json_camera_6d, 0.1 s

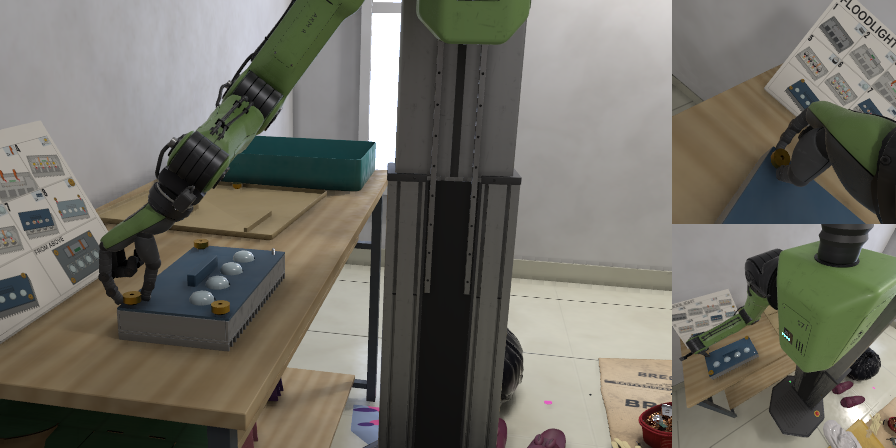R -298 102 1027, -1 96 28, -100 -2 3, 9, tips 8 30 124, 22 63 125, 7 45 70, -10 41 62. Base. Camera 461, 2 -96 -28
{"arm": {"position": [-0.298, 0.102, 1.027], "rotation": [-0.037, 0.277, -0.960, -0.999, -0.019, 0.033], "gripper": 0.009, "thumb": [0.008, 0.030, 0.124], "index": [0.022, 0.063, 0.125], "middle": [0.007, 0.045, 0.070], "ring": [-0.010, 0.041, 0.062]}, "base": [0.000, 0.000, 0.000]}

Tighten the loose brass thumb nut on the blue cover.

{"arm": {"position": [-0.298, 0.102, 1.026], "rotation": [-0.038, 0.277, -0.960, -0.999, -0.022, 0.034], "gripper": 0.000, "thumb": [0.018, 0.038, 0.121], "index": [0.017, 0.056, 0.123], "middle": [0.007, 0.045, 0.069], "ring": [-0.010, 0.041, 0.062]}, "base": [0.000, 0.000, 0.000]}
